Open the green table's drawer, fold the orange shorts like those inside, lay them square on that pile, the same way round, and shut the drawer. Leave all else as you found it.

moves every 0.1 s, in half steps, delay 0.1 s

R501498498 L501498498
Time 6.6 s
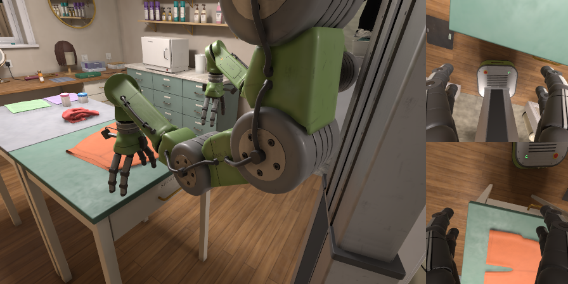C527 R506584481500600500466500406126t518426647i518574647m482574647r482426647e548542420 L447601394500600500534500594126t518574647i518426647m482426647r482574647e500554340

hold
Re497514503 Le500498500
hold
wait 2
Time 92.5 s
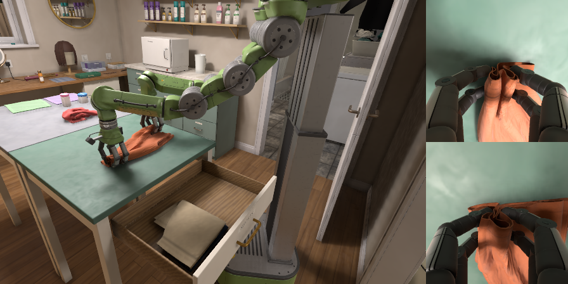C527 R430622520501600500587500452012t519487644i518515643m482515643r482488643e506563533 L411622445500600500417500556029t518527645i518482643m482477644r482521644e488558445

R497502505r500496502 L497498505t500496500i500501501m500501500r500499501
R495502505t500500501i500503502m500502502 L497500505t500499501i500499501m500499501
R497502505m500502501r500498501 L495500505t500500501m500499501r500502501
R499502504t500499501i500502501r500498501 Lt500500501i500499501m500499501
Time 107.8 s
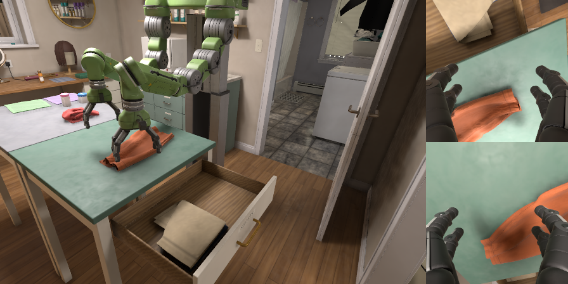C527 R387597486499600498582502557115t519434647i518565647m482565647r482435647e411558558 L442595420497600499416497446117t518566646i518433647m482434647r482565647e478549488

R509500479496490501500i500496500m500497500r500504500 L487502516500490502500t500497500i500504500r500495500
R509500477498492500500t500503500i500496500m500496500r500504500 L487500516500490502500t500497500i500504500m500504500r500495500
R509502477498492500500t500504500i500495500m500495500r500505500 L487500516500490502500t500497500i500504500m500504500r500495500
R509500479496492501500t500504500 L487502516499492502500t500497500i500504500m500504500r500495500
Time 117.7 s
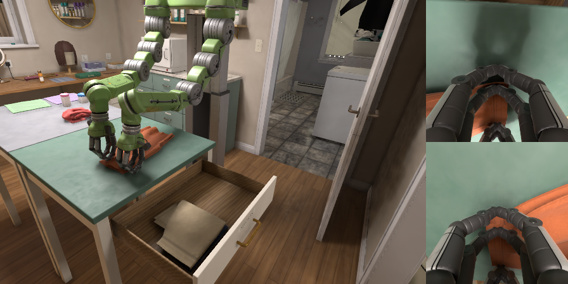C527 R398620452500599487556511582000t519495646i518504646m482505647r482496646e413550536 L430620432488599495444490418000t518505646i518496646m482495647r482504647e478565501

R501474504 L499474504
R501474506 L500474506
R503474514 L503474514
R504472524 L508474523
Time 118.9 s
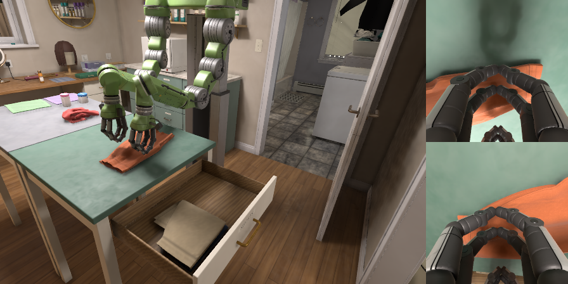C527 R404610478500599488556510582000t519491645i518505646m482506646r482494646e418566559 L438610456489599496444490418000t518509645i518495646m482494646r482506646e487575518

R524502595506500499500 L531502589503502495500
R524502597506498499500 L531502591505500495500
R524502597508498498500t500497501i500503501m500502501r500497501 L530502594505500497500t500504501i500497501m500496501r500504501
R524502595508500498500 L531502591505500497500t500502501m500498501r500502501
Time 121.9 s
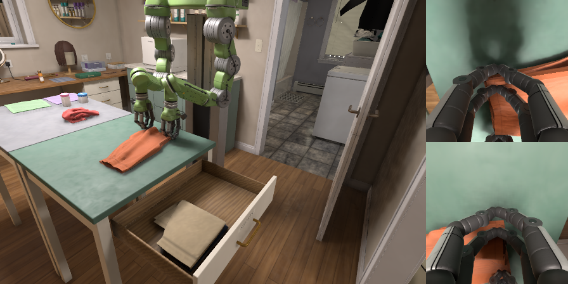C527 R419621531503600498556500583000t518494645i518503646m482504645r482495645e427576607 L455621509496600502444500417000t518507648i518495649m482494648r482506649e514583554

Lt500470480i500543467m500541469r500459468
Lt500467477i500546461m500544464r500455463
Lm500544464
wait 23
R500502502
R500504502
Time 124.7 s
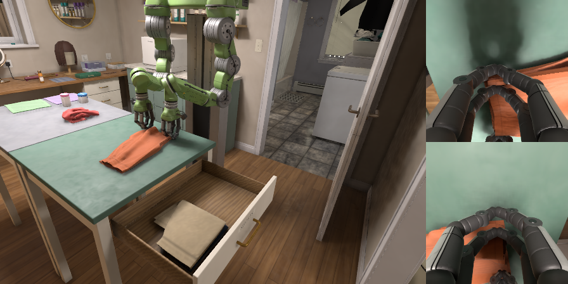C527 R419621531503600498556500583000t518494645i518503646m482504645r482495645e427576607 L455622509496600503444500417000t518504646i518496648m482495647r482504647e514583554

L500502502
hold
R500502500
L502504500
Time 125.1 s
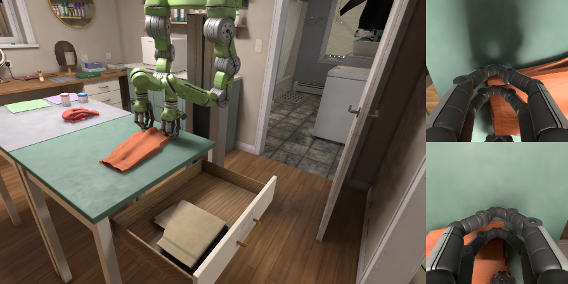C527 R418622531503600498556500583000t518494645i518503646m482504645r482495645e427577607 L455622509496600502444500417000t518504646i518496648m482496647r482505647e514583554

R502502500
R502502500
L500502500
R500502500
hold
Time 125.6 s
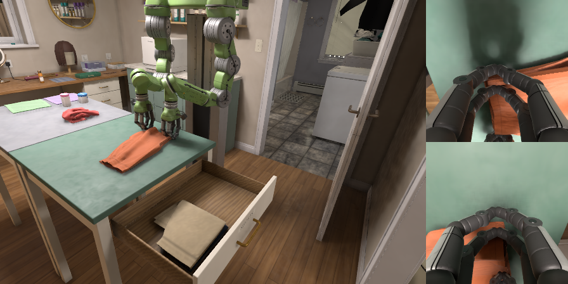C527 R419622531503600498556500583000t518494645i518503646m482504645r482495645e427577607 L455622509496600503444500417000t518504646i518496648m482495647r482504647e514583554

L504502499
R500502502 L506502499
L508502498
L509504496
R499502502 L511504495
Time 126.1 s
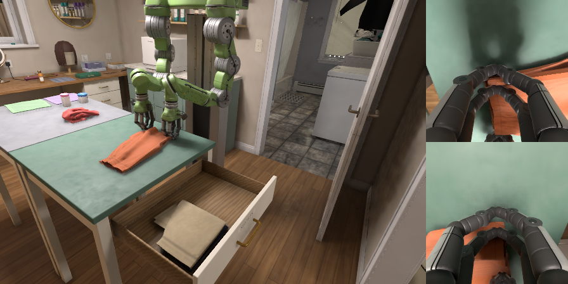C527 R419622531504600497556500583000t518494645i518503646m482504645r482495645e427577607 L456622509496600503444500417000t518504646i518496648m482496647r482505647e514583554

L511504495
L511504495
R500504500 L511504495500500498500
R498504500 L509504496
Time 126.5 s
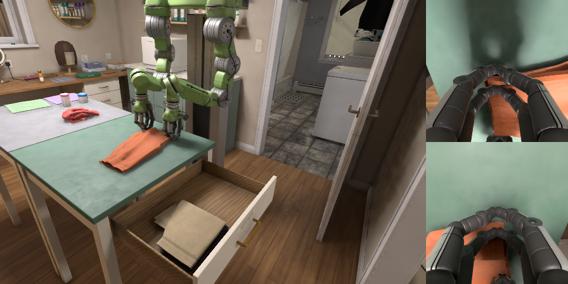C527 R418622531504600497556500583000t518494645i518503646m482504645r482495645e427577607 L457622508495600503444500417000t518504646i518496648m482496647r482505647e515583555

R499502502 L509504496
L509504496
R499504502 L512504497
L512504497
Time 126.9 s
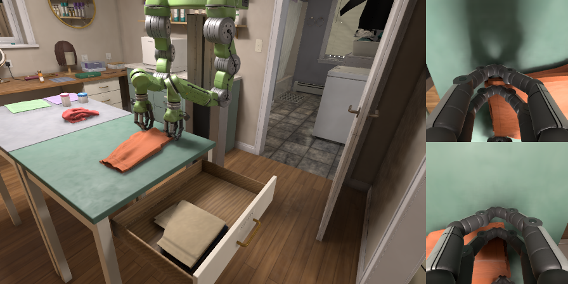C527 R418622532504600497556500583000t518494645i518503646m482504645r482495645e427577607 L459622507496600503444500417000t518504646i518496648m482496647r482504647e515583555

L511504495
L511504495
R499504502 L510504498
R497502503 L510504498
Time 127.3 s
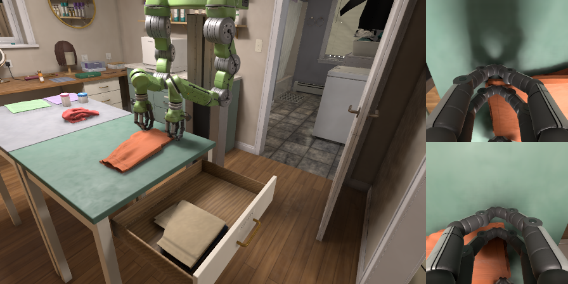C527 R418622532504600497556500583000t518494645i518503646m482504645r482495645e427577607 L461622506496600503444500417000t518504646i518496648m482496647r482505647e515583556

L509506496
R499504502 L511504495
L511504495
L511504495
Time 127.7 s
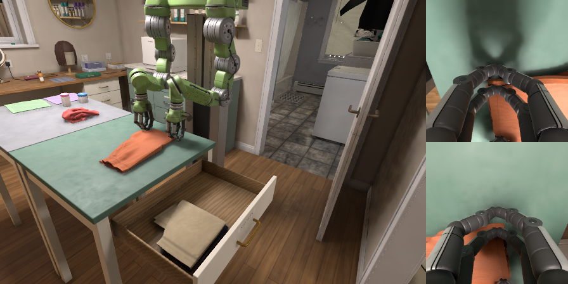C527 R418622532504600497556500583000t518494645i518503646m482504645r482495645e427577607 L462622505496600502444500417000t518504646i518496648m482496647r482505647e516583556

R499504502 L511504495
L511504495
L511504495
R499504502 L509504496
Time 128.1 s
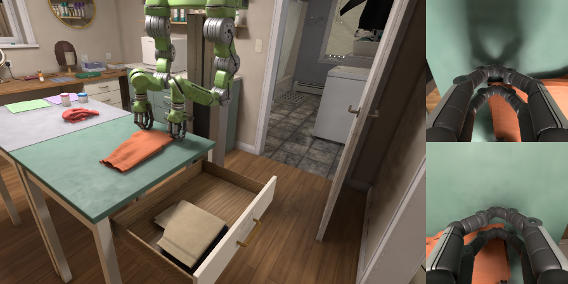C527 R418622532504600497556500583000t518494645i518503646m482504645r482495645e427577607 L464622505496600503444500417000t518504646i518496648m482496647r482505647e516583557

hold
hold
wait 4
R499502502 L502502500
R499492502 L502492500
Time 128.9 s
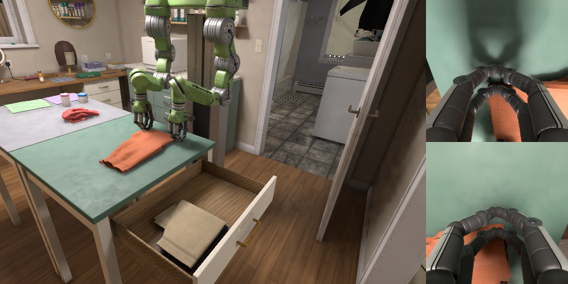C527 R418622532504600497556500583000t518494645i518503646m482504645r482495645e427577607 L464622504496600502444500417000t518504646i518496648m482496647r482505647e516583557

R499480502 L502480500
R500474502 L500472500
R502474501 L500472502
R502484501 L500484502
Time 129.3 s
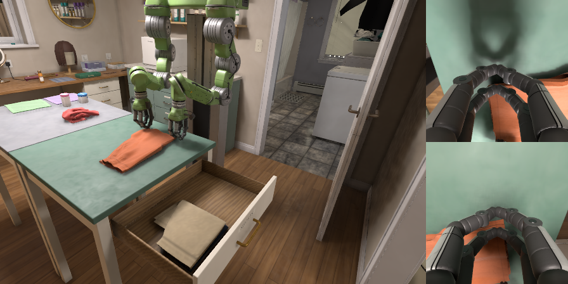C527 R417619532503600498556500583000t518494645i518503646m482504645r482495645e427576607 L465618504496600502444500417000t518504646i518496648m482496647r482505647e515581556

R500494502 L500494502
hold
Lt500496498i500506496m500506497r500494497
Rt500525484i500464472m500463473r500537473 Lt500498498i500504496m500504497r500496497
Rt500519489i500471480m500471481r500529481 Lt500498498i500504496m500503497r500496497
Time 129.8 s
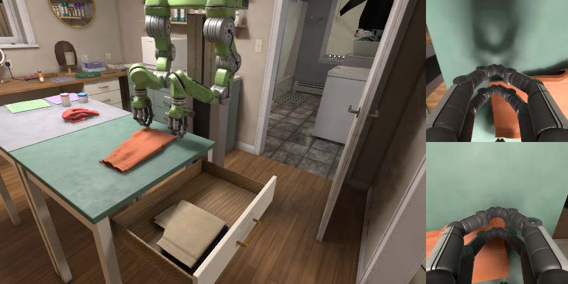C527 R417617532503600498556500583000t518494645i518503646m482504645r482495645e427575607 L465616504496600502444500417000t518505647i518495648m482495647r482505648e515580556

R500500500t500512493i500480488m500480488r500521488 Lt500494496i500510494m500510494r500490494
Rt500505496i500490494m500489494r500511494 Lt500497498i500505497m500505497r500495497
Rt500498499i500500499m500499499r500501499
Rm500499499 Lt500498499m500504498r500496498
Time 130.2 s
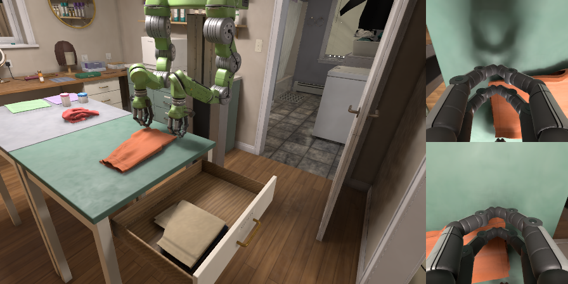C527 R417617532503600498556500583000t518492645i518503646m482505646r482495645e427575606 L465616504496600502444500417000t518505646i518494647m482494646r482506647e515580556

Rr500501499 Li500505498
hold
R502494501t500498500i500502500m500501499r500499499e500502500 L500496502t500501500i500501499m500501499r500499499e502490501
R502486501500500498500t500486502i500516503m500515502r500485502 L500488502t500515501i500487501m500486501r500514501
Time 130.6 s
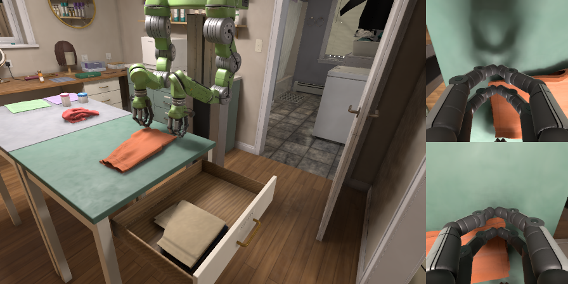C527 R417617532503600498556500583000t518490645i518504645m482506646r482493646e427575606 L465616504496600502444500417000t518506646i518493647m482494646r482506647e515580556

R502484500t500474502i500531503m500530502r500471502 L499484502t500527501i500471501m500471501r500529501
R501490498t500473501i500533501m500532501r500469501 L498490500t500531500i500468500m500468500r500532500
R500494494m500522499 L495494497
R500494490t500493500m500510499r500490499 L494496493i500489499m500489499r500511499
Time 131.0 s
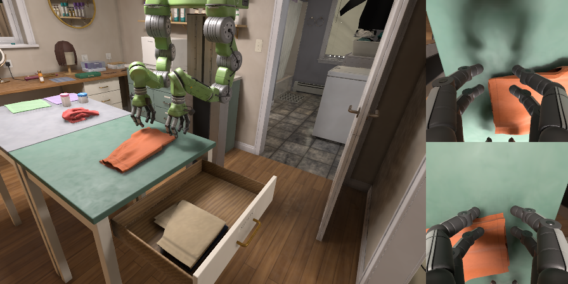C527 R418614531504600498556500583053t518464647i518533648m482534647r482466647e427574606 L464614504496600503444500417051t518534647i518467648m482467647r482533647e515578556

R500494485t500499500i500504499 L489496490t500502500
R501496481500498500500 L487496489
R501496479t500501500i500499500m500499500r500501500 L484496487500498500500i500501500r500499500
R500496475 L482496486t500499500m500501500
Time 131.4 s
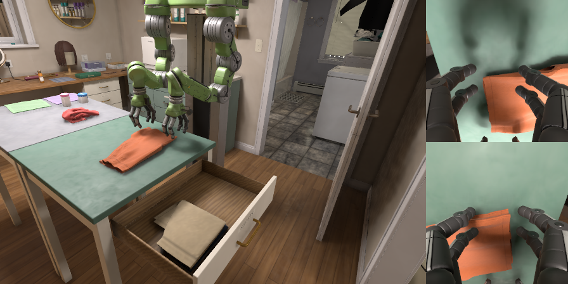C527 R418613528504600498556499583063t518460647i518540647m482540647r482460647e427574602 L462613501496600503444500417063t518539646i518461647m482461646r482539647e513578554

R499496471500498502500i500499500 L479496483498498500500
R498496468 L477496481t500499500
R499496463498498500500t500501500i500499500m500499500r500501500 L474496478500498500500
R500498459498498500500 L471496476500498500500
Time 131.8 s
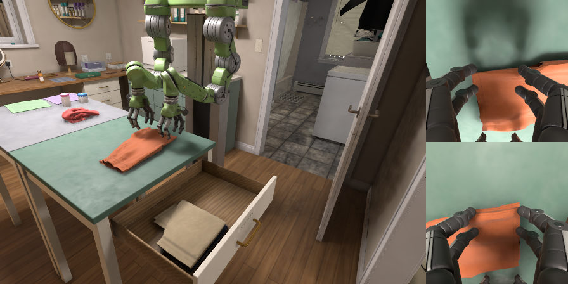C527 R417613521504600498555500584062t518461647i518539647m482539647r482461647e426573596 L457613497497600502445500416061t518539646i518461647m482461646r482539647e509578549

R499498457500498500500 L471498474500498500500
R499496455500498500500 L469498475500498498500
R498496453500496502500 L466498471498496499500
R500498451 L466496469
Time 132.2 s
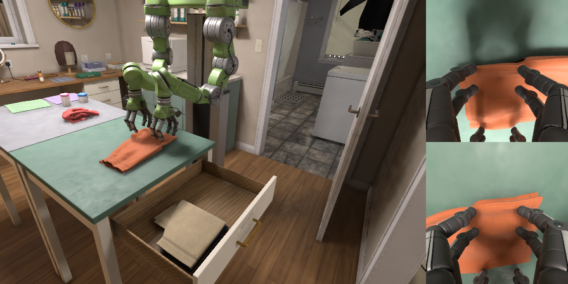C527 R417612511503600499553499585061t518462647i518538647m482538647r482462647e425572586 L450612491498600502446501416061t518538646i518461647m482461646r482539647e503577543

R499498447498498500500 L464496470500498500500
R498498445498498500500 L461498469500498500500
R499496457 L469498475
R499496480498498500500 L484498487498498500500
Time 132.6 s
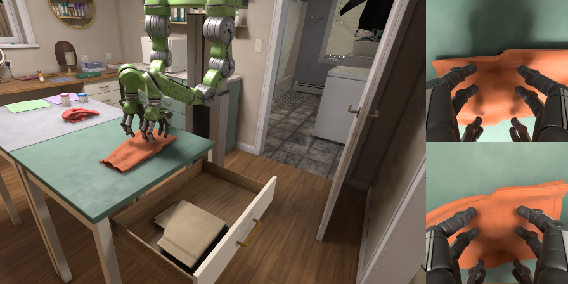C527 R417612499503600499551499586061t518462647i518538647m482538647r482462647e424570575 L442612484498600502448501415061t518538646i518461647m482461646r482539647e495576535

R501498498
hold
Le511468510
hold
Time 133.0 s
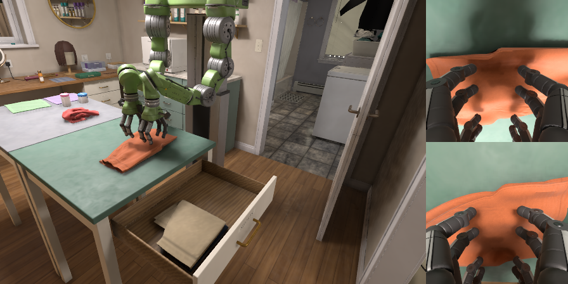C527 R417612498503600498551500586061t518462647i518538647m482538647r482462647e423570573 L441612483498600501449500414061t518538646i518461647m482461646r482539647e493576534

hold
R499506502 L502506500
R499514502 L502512501
R501518504500500502500 L501516504
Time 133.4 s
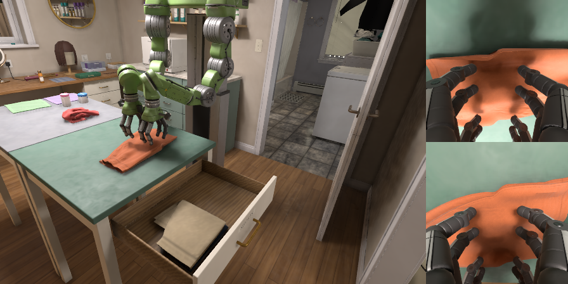C527 R416613498503600498551500586061t518462647i518538647m482538647r482462647e423570573 L441613483498600501449500414061t518538646i518461647m482461646r482539647e493577534

R501520504 L501520504
R499522502 L500522502
R499522502 L500522502
R499520502 L500520500
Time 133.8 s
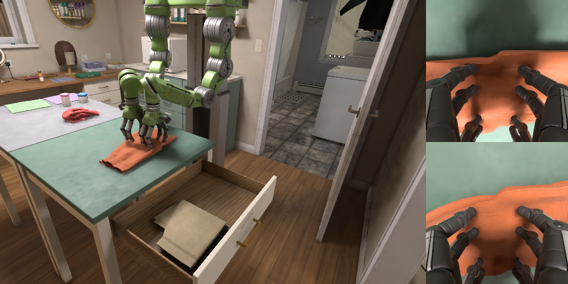C527 R416619498502600499551500586061t518462647i518538647m482538647r482462647e424572574 L441619483498600501449500414061t518538646i518461647m482461646r482539647e494579535

R500516502500500502500 L500516502
R500508502
hold
hold
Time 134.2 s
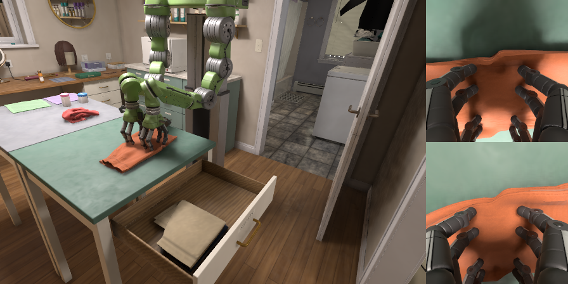C527 R416621498501600499551500586061t518462647i518538647m482538647r482462647e424573574 L441621483498600501449500414061t518538646i518461647m482461646r482539647e495580535

R500502502 L500500502
L500502502
R500502502 L500502502
R500504502 L500502502
L500502502
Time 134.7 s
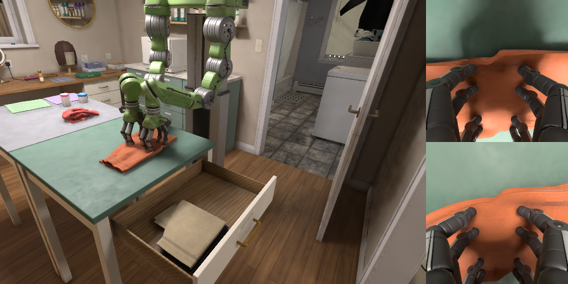C527 R416621498501600499551500586061t518462647i518538647m482538647r482462647e424573574 L441621483498600501449500414061t518538646i518462647m482462646r482539647e495580535

L500502500
R500504502m500499500 Li500501499
L500502502t500499500
L500504502r500499500
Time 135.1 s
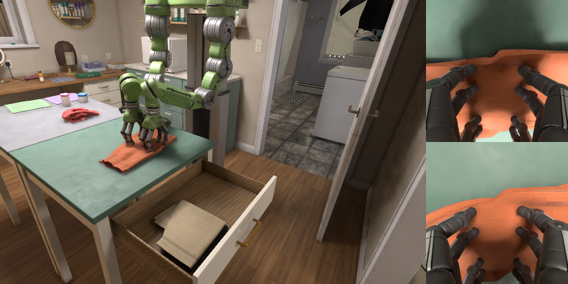C527 R416621498501600499551500586061t518462647i518538647m482538647r482462647e424573574 L441621483498600501449500414061t518538646i518462646m482462646r482539647e495580535

Ri500499500
R500506502
Lm500501501
Li500501501
R500504502i500499500 Lt500499501
Rr500501500 Lr500498500
hold
Li500502500m500501500
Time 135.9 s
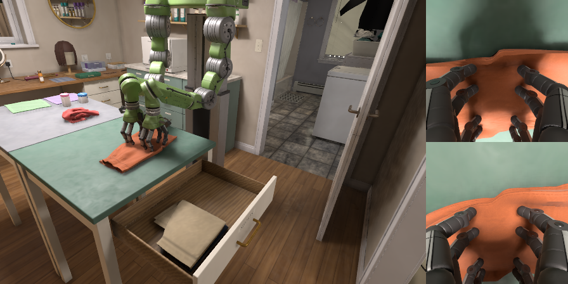C527 R416621498501600499551500586061t518462647i518538646m482538647r482462647e424573574 L441621483498600501449500414060t519538647i518461647m482462647r482538647e495580535

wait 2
Rt500505500i500495500m500495500r500505500 Lt500494500i500505500m500505500r500495500
hold
Rt500505500r500505500 Lt500494499m500505500r500495500
Rt500505500i500495500m500495500r500505500 Lt500493499i500505500m500506500r500495500
Rt500505500m500495500r500505500 Li500505500r500495500
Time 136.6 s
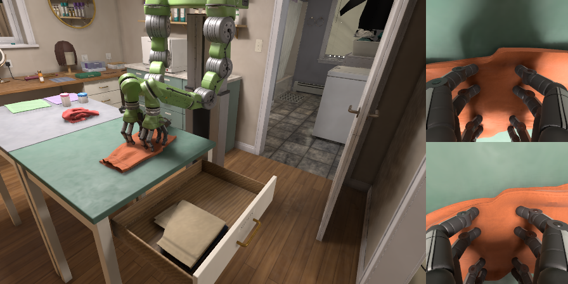C527 R416621498501600499551500586054t518466647i518536646m482536647r482465647e424573574 L441621483498600501449500414053t519533647i518464647m482465647r482534647e494580535

Rt500505500i500495500m500495500r500505500 L502504501t500495500i500505500m500506500r500495500
Rt500506500i500495500m500495500r500505500 Lt500495500i500505500m500506500r500495500
R500506502t500506500i500495500m500495500r500505500 Lt500495500i500505500m500506500r500495500
Rt500506500i500495500m500495500r500505500 Lt500494500i500505500m500506500r500494500
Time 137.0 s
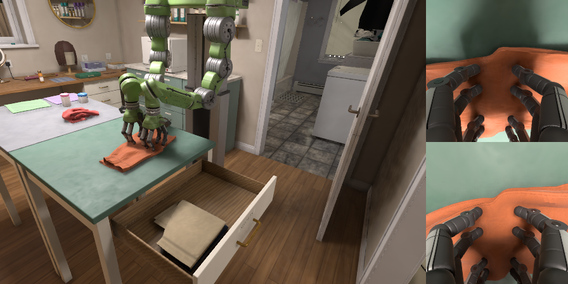C527 R416621498501600499551500586046t518472647i518533647m482532647r482469647e424573574 L441621483498600501449500414045t519529647i518467647m482469647r482530647e495580535

Rt500506500i500495500m500495500r500505500 Lt500494500i500505500m500507500r500494500
Rt500506500i500495500m500495500r500505500 Lt500494500i500505500r500494500
Rt500506500i500495500m500494500r500506500 Lt500493499i500506499m500507499r500494499
R499504504t500506500i500495500r500506500 Lt500493499m500507499r500494499
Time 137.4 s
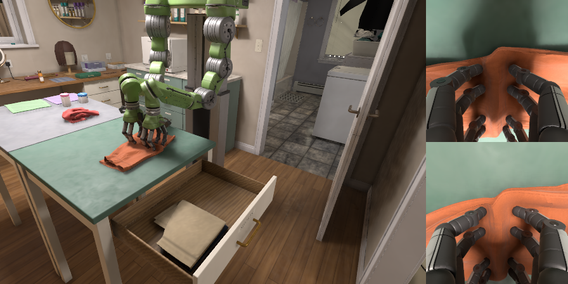C527 R416621498501600499551500586037t518478647i518531647m482529647r482473647e424573574 L441621483498600501449500414037t519524647i518471647m482474647r482524647e495580535

Rt500507500i500495500m500494500r500506500 Lt500493500i500506500m500507500r500494500
Rt500507499i500495500m500494500r500506500
R500506502t500507499i500495500m500494500r500506500 Lt500494499i500504500m500506499r500495500
Rt500507500i500495500m500494500r500506500 Lt500493499i500505500m500507499r500494500
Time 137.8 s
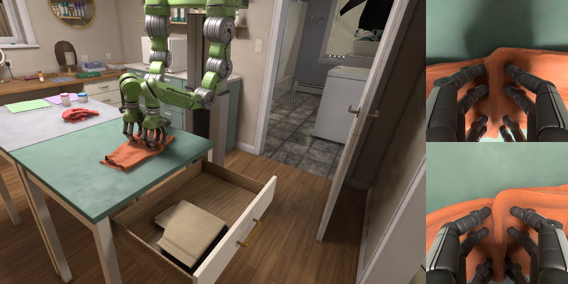C527 R416621498501600499551500586027t518485647i518527647m482523647r482479647e424573574 L441621483498600501449500414027t519519648i518476647m482479648r482519647e495580535

Rt500506500i500495500m500494500r500506500 Lt500493499i500505500m500507499r500494500
Rt500506500i500494500m500494500r500506500 Lt500494500i500505500m500506500r500494500
R501506504t500507499m500493499r500507499 Lt500494500i500506500m500505500r500494500
Rt500507499i500494500m500493499r500507499 Lt500494500i500506500m500505500r500493500
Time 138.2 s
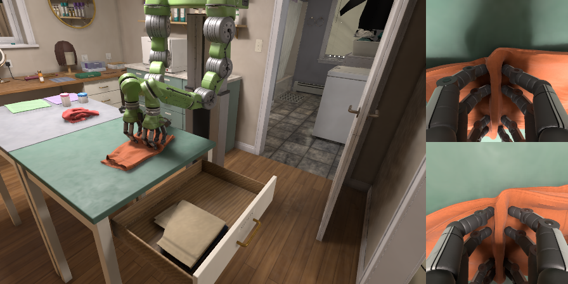C527 R416621498501600499551501586017t518491647i518523647m482519647r482484647e424573574 L441621483498600501449500414019t519514647i518479647m482485647r482515647e495580535

Rt500506499i500494499m500493499r500507499 Lt500493499i500506499m500506499r500493499
Rt500506500i500494500m500494500r500506500 Lt500492499i500507500m500506500r500492499
Ri500494500m500494500r500506500 Lt500492499m500506500r500492499
Ri500494499m500494499r500507499 Lt500497499i500506499m500507499r500497499
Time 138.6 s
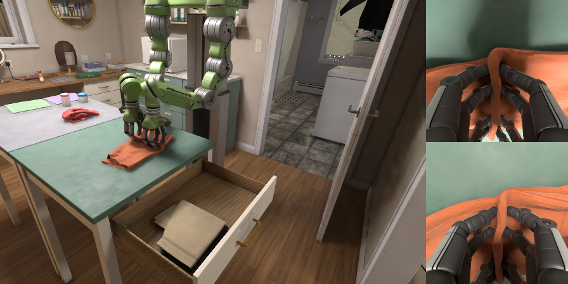C527 R416621498501600499551501586008t518497648i518521647m482514647r482488648e424573574 L441621483498600501449500414008t519508648i518483647m482488648r482510648e495580535

R501506504t500502499i500493499m500492499r500508499 Lt500500499i500508499m500508499
Ri500493499m500492499r500508499 L500504502i500508499m500503499
Rm500497499r500503499 L500504502t500498499i500503498m500504498r500496498
Ri500493499 Lt500486494i500519491m500520490r500480491
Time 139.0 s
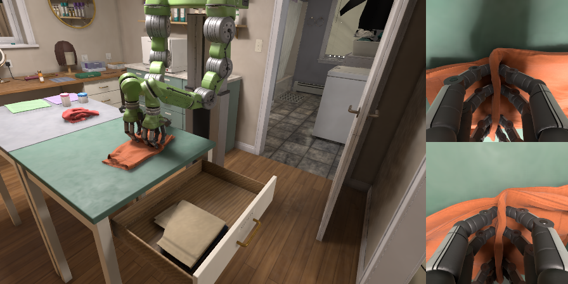C527 R416621498501600499551501586005t518497648i518517648m482513649r482491649e424573574 L441621483498600501449500414006t519508647i518486648m482490648r482510648e494580535

Ri500496499 Lt500475486i500534479m500536477r500465478
R500506502t500514493i500481492m500478490r500522490 Lt500469479i500543470m500544466r500456467
Rt500525484i500465480m500462478r500537477
R501504504t500532476i500455469m500454466r500545465 L503504503
Rt500531477i500456470
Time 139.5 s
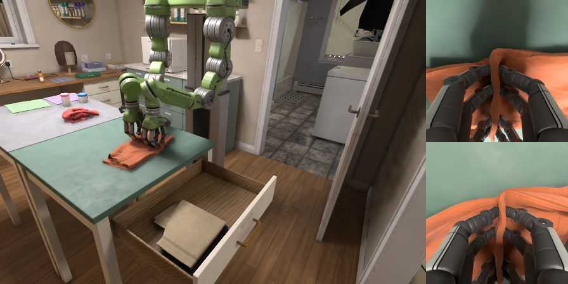C527 R416621498501600499551501586001t518499647i518516646m482511647r482494647e424573574 L441621483498600501449500414001t518504646i518488646m482492647r482508646e494580535

R501506504t500530478i500456471 L502506501
Rm500455467r500543466
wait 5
L503504503
hold
R501506504
